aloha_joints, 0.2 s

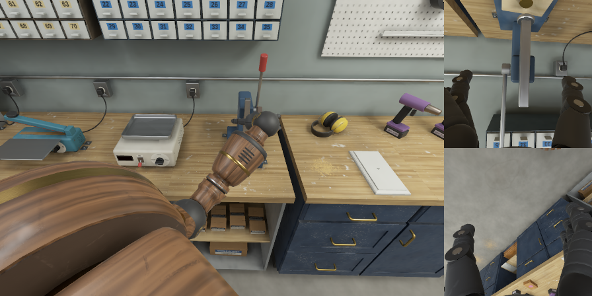R joints -7 143 119 -43 61 109, 435 -370 1300, 0 0 -100, 0 100 0, 126, tips 0 -75 145, 23 74 147, 0 74 147, -23 74 147. L joints 29 19 88 -22 -74 -49, 714 516 1130, 57 64 -52, -73 68 3, 126, tips 0 76 145, 23 -102 129, 0 -75 146, -23 -99 132. Torso joints 889. Camera 109 61 1622, 53 55 -64, 72 -69 0
[0.515, 0.331, 1.532, -0.387, -1.295, -0.861, 1.00, 0.000, 0.076, 0.145, 0.023, -0.102, 0.129, 0.000, -0.075, 0.146, -0.023, -0.099, 0.132, -0.126, 2.495, 2.074, -0.756, 1.057, 1.911, 1.00, 0.000, -0.075, 0.145, 0.023, 0.074, 0.147, 0.000, 0.074, 0.147, -0.023, 0.074, 0.147, 0.889]

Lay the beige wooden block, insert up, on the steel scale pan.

[0.496, 0.377, 1.504, -0.214, -1.349, -0.901, 1.00, 0.000, 0.075, 0.145, 0.023, -0.103, 0.129, 0.000, -0.074, 0.146, -0.023, -0.104, 0.128, -0.126, 2.495, 2.074, -0.756, 1.057, 1.911, 1.00, 0.000, -0.075, 0.145, 0.023, 0.074, 0.147, 0.000, 0.074, 0.147, -0.023, 0.074, 0.147, 0.889]
